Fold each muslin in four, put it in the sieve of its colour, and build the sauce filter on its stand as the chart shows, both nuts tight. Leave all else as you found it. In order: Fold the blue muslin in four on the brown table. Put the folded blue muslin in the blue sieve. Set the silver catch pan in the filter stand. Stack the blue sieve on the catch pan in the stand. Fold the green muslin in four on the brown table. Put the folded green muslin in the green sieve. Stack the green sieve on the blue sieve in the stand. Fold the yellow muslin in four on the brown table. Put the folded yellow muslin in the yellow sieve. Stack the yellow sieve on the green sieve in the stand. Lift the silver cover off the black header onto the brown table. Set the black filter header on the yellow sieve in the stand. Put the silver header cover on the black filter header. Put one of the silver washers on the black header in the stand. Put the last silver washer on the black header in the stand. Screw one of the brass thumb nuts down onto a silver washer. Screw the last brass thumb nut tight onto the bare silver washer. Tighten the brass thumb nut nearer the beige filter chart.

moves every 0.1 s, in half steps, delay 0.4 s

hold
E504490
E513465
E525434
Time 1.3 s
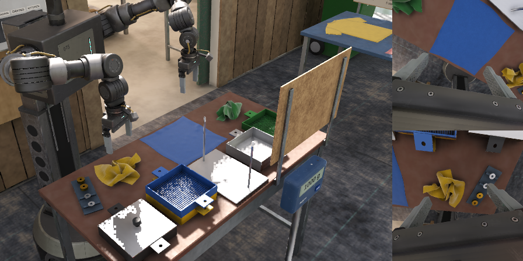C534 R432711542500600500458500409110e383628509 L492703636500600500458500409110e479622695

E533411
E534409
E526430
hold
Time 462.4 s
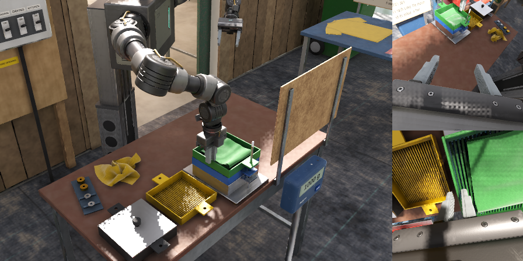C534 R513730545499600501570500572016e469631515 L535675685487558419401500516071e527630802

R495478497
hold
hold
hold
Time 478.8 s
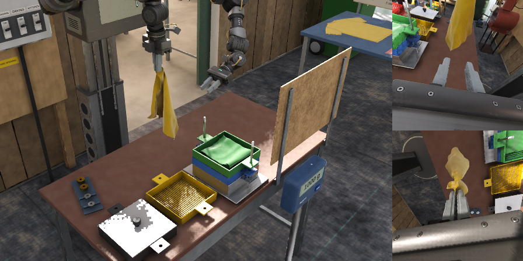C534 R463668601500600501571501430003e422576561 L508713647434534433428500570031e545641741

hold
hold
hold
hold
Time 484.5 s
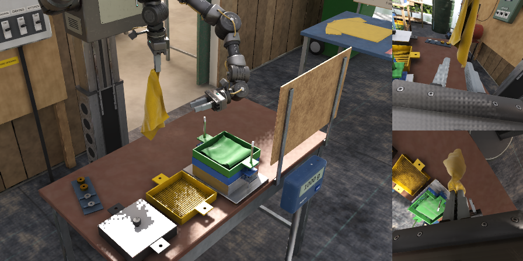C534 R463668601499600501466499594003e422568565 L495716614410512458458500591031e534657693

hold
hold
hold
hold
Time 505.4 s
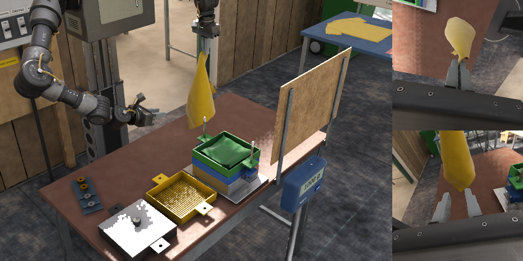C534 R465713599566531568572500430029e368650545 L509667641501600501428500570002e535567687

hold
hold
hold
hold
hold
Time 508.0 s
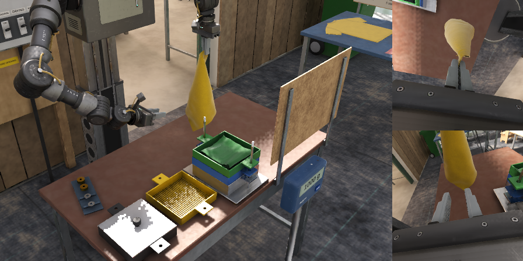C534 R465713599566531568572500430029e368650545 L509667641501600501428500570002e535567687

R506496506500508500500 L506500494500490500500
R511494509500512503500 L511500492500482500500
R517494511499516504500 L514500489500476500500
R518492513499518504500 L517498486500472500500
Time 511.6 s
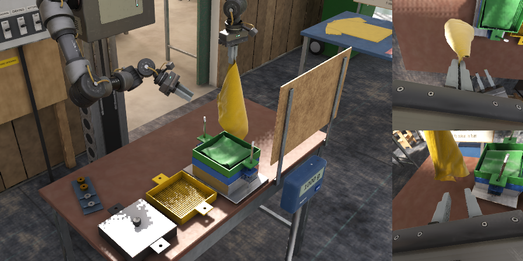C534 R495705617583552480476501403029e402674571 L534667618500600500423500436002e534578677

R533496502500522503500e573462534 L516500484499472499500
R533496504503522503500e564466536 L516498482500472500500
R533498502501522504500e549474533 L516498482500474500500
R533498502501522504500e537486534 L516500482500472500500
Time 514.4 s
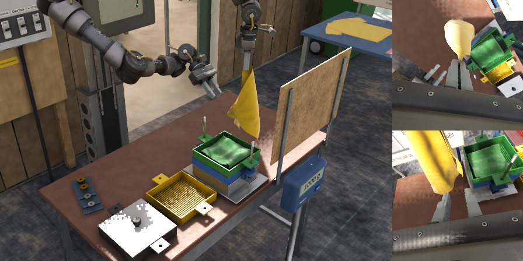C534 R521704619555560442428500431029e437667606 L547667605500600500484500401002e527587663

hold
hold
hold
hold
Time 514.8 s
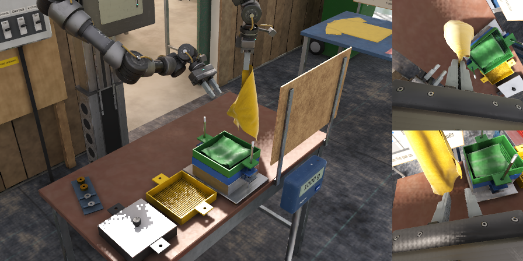C534 R521704619555560442428500431029e437667606 L547667605500600500484500401002e527587663

hold
hold
hold
hold
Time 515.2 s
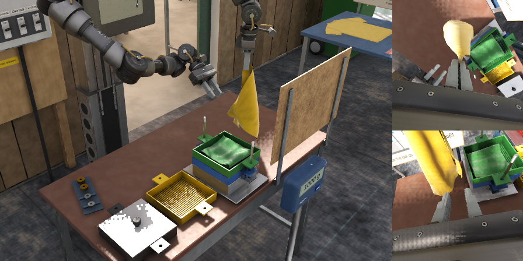C534 R521704619555560442428500431029e437667606 L547667605500600500484500401002e527587663

hold
hold
hold
hold
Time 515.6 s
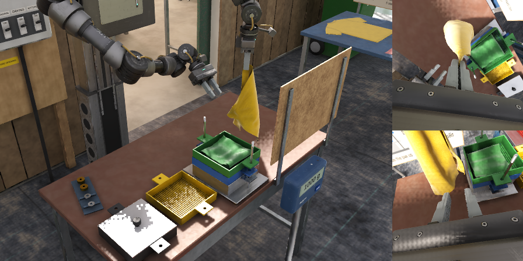C534 R521704619555560442428500431029e437667606 L547667605500600500484500401002e527587663

hold
hold
hold
hold
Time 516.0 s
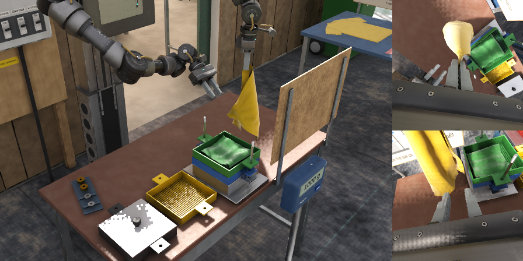C534 R521704619555560442428500431029e437667606 L547667605500600500484500401002e527587663

hold
hold
hold
hold
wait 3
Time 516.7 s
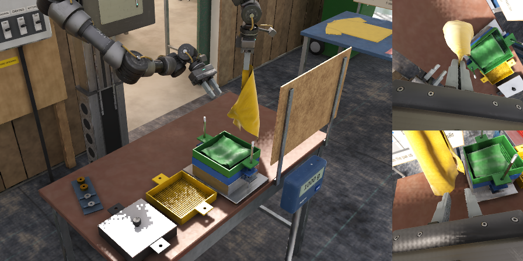C534 R521704619555560442428500431029e437667606 L547667605500600500484500401002e527587663

hold
hold
hold
hold
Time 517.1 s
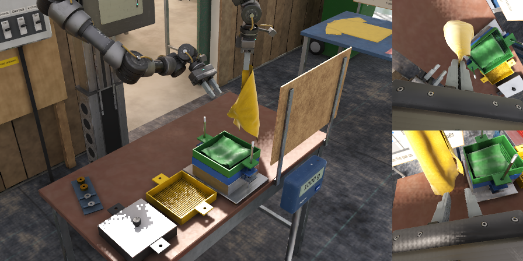C534 R521704619555560442428500431029e437667606 L547667605500600500484500401002e527587663

hold
hold
R503502494
R507504487499500499500
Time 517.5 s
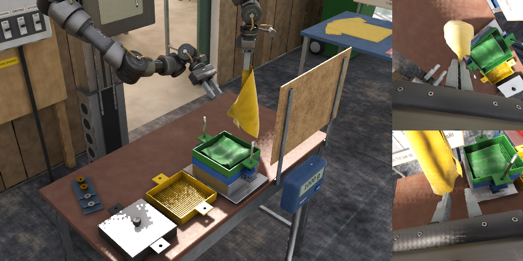C534 R521704619555560442428500431029e437667606 L547667605500600500484500401002e527587663

R513508476496502496500
R517510472494502494500
R520512469494500494500
R520512469496500496497
R518512468496500496500
R518510468494500494500
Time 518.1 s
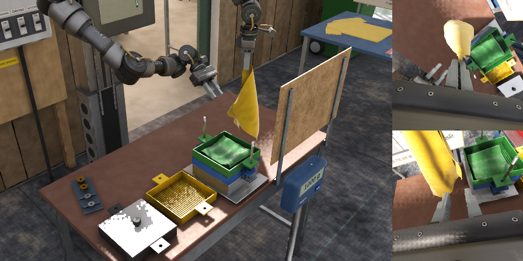C534 R522705617556559441427500431029e436668607 L546667605500600500484500401002e527587663

R516510473
R511506483497500497500
R506502492
R501500499499500499500
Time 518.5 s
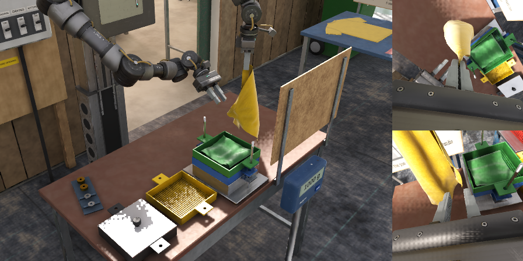C534 R526707610557555439427500432026e434671608 L547667605500600500484500401002e527587663

R500500500
hold
hold
hold
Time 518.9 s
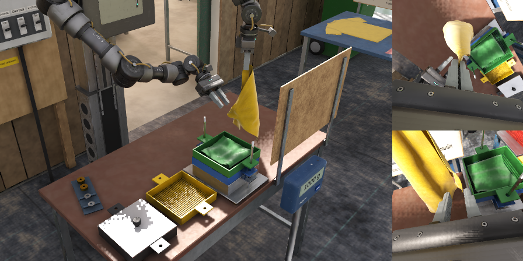C534 R529709606558552438427500432026e433673608 L547667605500600500484500401002e527587663

hold
hold
hold
hold
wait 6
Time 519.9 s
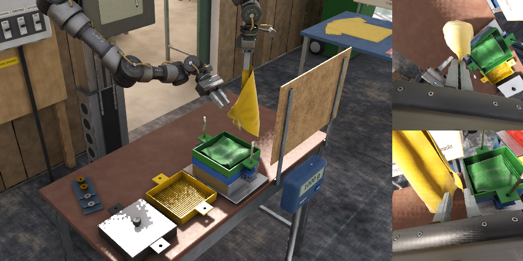C534 R529709606558552437427500432026e433673608 L547667605500600500484500401002e527587663

hold
hold
hold
hold
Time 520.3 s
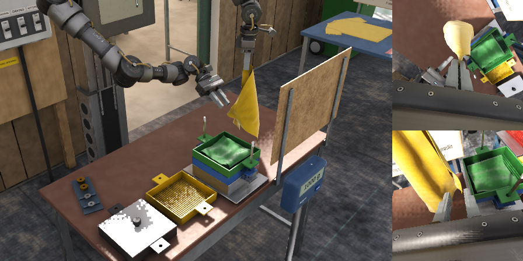C534 R529709606558552437427500432026e433673608 L547667605500600500484500401002e527587663

hold
hold
hold
hold
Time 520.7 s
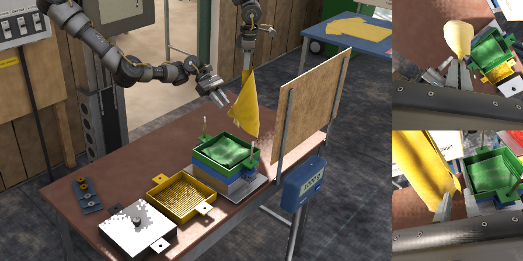C534 R529709606558552437427500432026e433673608 L547667605500600500484500401002e527587663

hold
hold
hold
hold
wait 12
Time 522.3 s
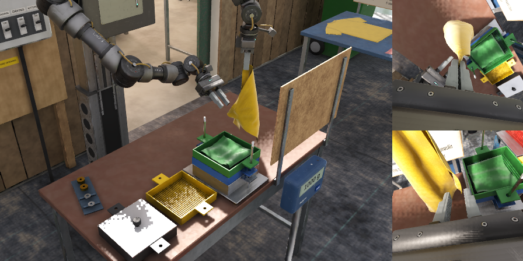C534 R529709606558552437427500432026e433673608 L547667605500600500484500401002e527587663

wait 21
R500500494
R503500489500502500500
R506504483
R510506482
R511510480499500499500
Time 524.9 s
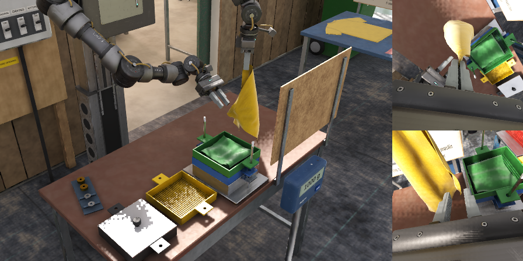C534 R529709606558552437427500432026e433673608 L547667605500600500484500401002e527587663

R514510480
R514512483
R514512483
R513512487
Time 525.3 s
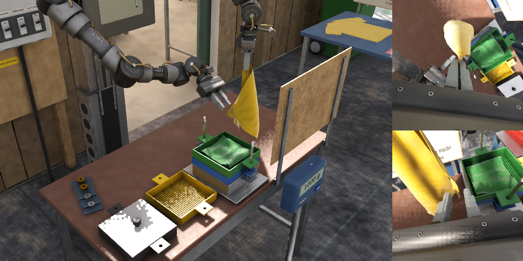C534 R530709603558552437426500433026e433673609 L547667605500600500484500401002e527587663

R509508492
R504506496
hold
hold
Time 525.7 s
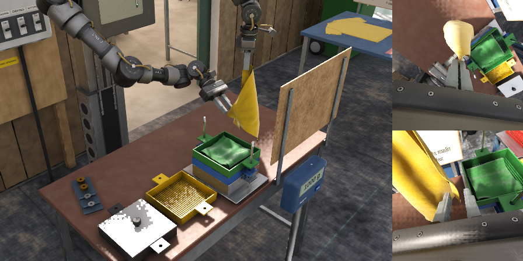C534 R533712600558551436426500433026e433674610 L547667605500600500484500401002e527587663

R499498501
hold
R500498500501500501475
R500500500
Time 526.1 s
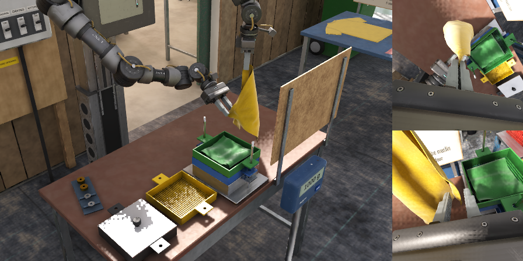C534 R534713598558551437426500433026e433674611 L547667605500600500484500401002e527587663

hold
R499500501
hold
hold
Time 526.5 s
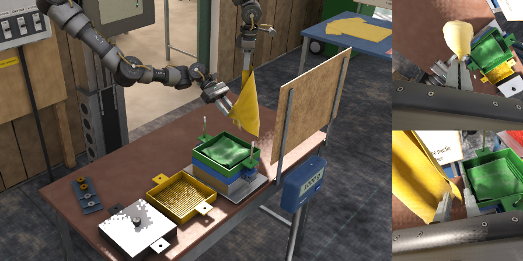C534 R534713599558551437426500432020e433674611 L547667605500600500484500401002e527587663

hold
hold
hold
hold
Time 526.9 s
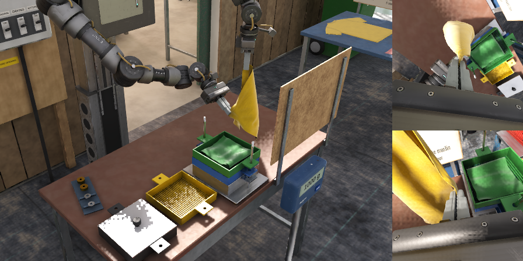C534 R534713599558552437426500432002e433674611 L547667605500600500484500401002e527587663

hold
hold
hold
hold
hold
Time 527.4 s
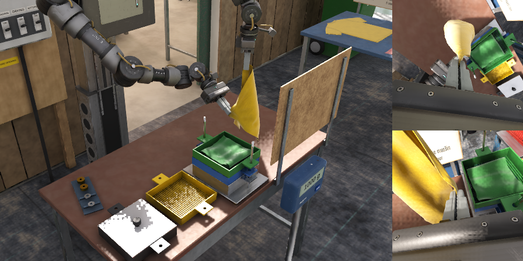C534 R534713599558552437426500433002e433674611 L547667605500600500484500401002e527587663

hold
hold
hold
hold
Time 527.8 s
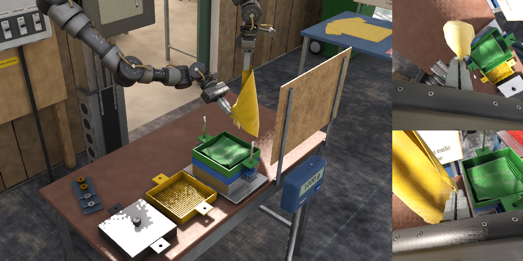C534 R534713599558552437426500433002e433674611 L547667605500600500484500401002e527587663

hold
Re500492486
Re504482465
Re507472451
Re509470452
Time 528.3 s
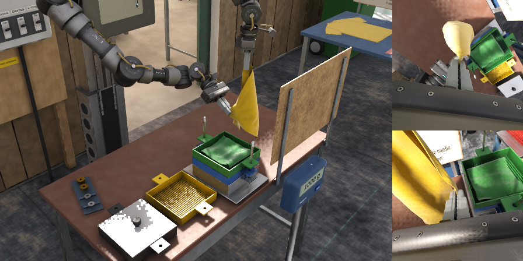C534 R534713599558552437426500433002e433674611 L547667605500600500484500401002e527587663

Re509468458
Re510468462
Re513466468
Re514466475
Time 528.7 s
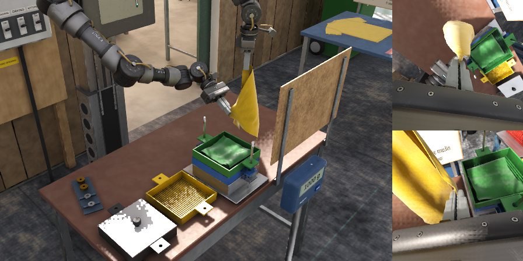C534 R534713599558551437426500433002e434671606 L546667605500600500484500401002e527587663

Re514468483
Re517466489
Re520466494
Re523464500
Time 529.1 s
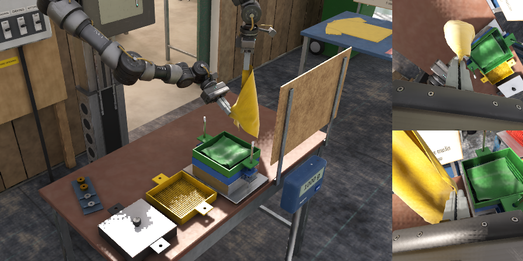C534 R534713599558551437426500432002e436664598 L547667605500600500484500401002e527587663

Re525464506
Re527462513
Re528460517
Re531456523
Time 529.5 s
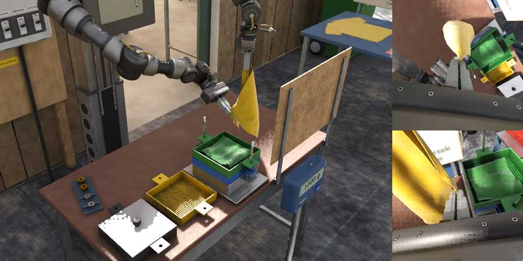C534 R534713599558551437426500432002e440658596 L546667605500600500484500401002e527587663

R497500503501498501500e527462521 L497500503500502500500
R489498511501496501500 L494498508500506500500
R477496520503494503500 L489498517500512500500
R465492532503490506500 L480498525500520500500
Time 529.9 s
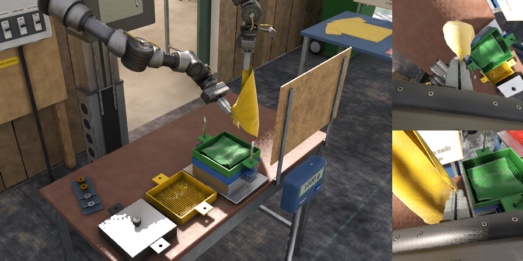C534 R534713599558551437427500432002e445650598 L547667605500600500484500401002e527587663

R455490539504486507500 L473498532500528500500
R449490542506484506500 L470498535500532500500
R448490541506482506500e475516463 L470500538501532501500e520480537
R448492538506482509500e475518469 L472500537501530501500e513472533
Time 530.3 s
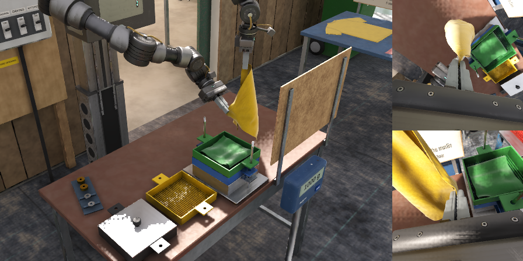C534 R531713601559553440429500430002e448646598 L545667607500600500478500402002e529587665

R449490534506484509500 L470500535500530500500
R452492531506484509500 L472500534500530500500
R453490530504484507500 L469498534500532500500
R455490525504482507500 L470498532501532501500
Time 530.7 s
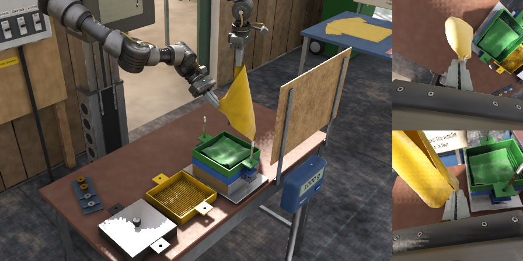C534 R521711610564558449437500422002e443648591 L540667614500600500458500409002e534584673

R455488522506480509500e470530484 L469500531500532500500
R455488520504476513500e473524484 L467502530500532500500
R456488518503474514500e483508486 L467504530500534500500
R455488514503474514500e511452469 L467504530501534501500
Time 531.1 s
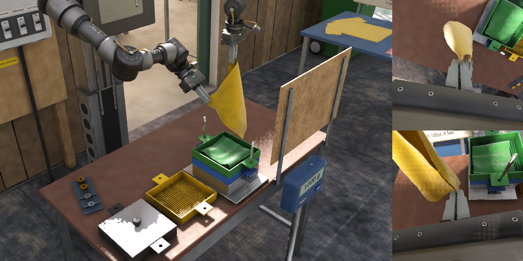C534 R512709616565563458447499415002e437654586 L534667621500600500440500420002e536580679

R452490508503474514500e520418455 L467508530501534501500
R449490503503474517500e511418449 L469510531500534500500
R448490501503474520500e499434450 L469510531500534500500
R448488501504474518500e490440450 L466510528500534500500
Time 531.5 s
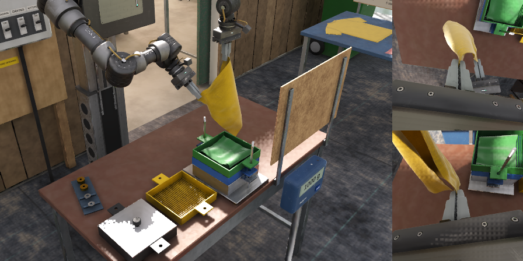C534 R503706620566569471461498408002e431659583 L528668627500600500424500436002e538579684

R446486500503474517500e487438450 L465512527500534500500
R448488498503472517500e480440452 L466514528500534500500
R449488497503472517500e478440452 L467514530500536500500
R451488496506472517500e470444453 L469516528501536501500
